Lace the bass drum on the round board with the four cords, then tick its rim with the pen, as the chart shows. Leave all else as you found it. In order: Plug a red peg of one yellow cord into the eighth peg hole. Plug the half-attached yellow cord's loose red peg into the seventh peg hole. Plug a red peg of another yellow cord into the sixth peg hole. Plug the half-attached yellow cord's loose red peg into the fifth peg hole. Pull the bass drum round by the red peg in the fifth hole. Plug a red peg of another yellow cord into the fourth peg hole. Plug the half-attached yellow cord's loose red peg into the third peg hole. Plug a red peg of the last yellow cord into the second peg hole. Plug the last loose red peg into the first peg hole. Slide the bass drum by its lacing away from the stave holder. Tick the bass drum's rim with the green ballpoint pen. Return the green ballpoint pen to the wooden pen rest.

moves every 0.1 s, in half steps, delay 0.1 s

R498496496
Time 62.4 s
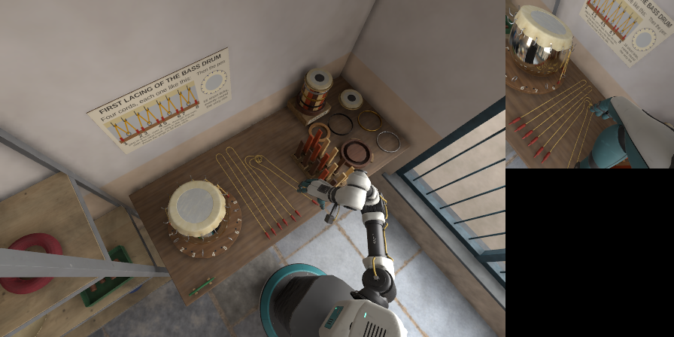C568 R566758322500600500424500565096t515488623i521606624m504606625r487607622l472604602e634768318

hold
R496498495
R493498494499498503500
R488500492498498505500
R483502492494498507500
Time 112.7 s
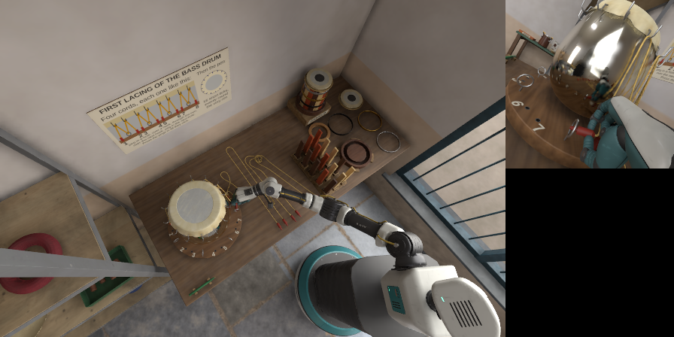C568 R485839336448583478419444482003t517534607i519557609m506545563r490543557l478542551e601799320

R502498490
hold
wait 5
R503496497
R504498494
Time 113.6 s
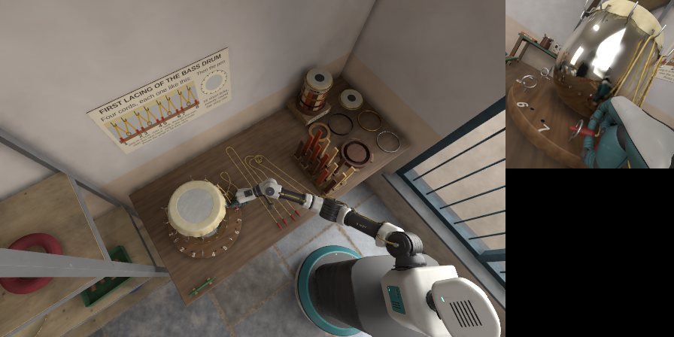C568 R485839335449583477419445482003t517534607i519557609m506545563r490543557l478542551e600799319

R504498489
R504498485
R504498485
R505500487
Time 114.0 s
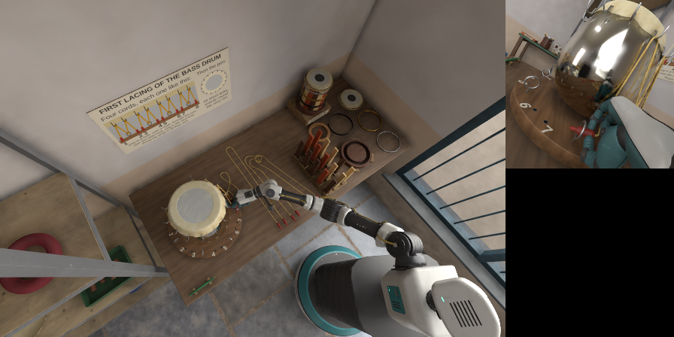C568 R485840333449583477419445482003t517534607i519557609m506545563r490543557l478542551e602801319

R504500489
R503498492
R501496493
hold
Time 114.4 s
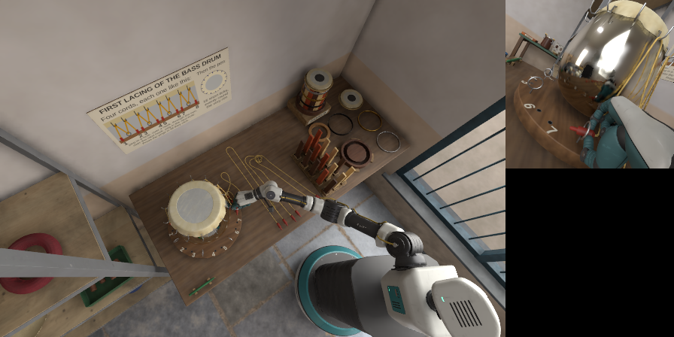C568 R485841332449583477419445482003t517534607i519557609m506545563r490543557l478542551e602802318

Ri500494497l500500501
Rt501507497i500493496
Ri501492496r499500499
Rt502509496i502491495l501500500
Ri502490495
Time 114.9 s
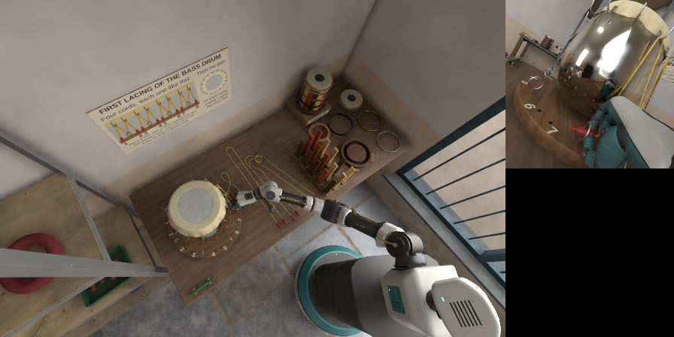C568 R485841332449583477419445482003t517534606i518557608m506545563r490543557l478542552e602802318

Rt502510495l500500499
Rt502507497i501494496m500499502r500499501l501499501
Rt501500499i500503498m500499506r501498504l501497503
Rt501494500i499509499m500497509r500499506l501498507
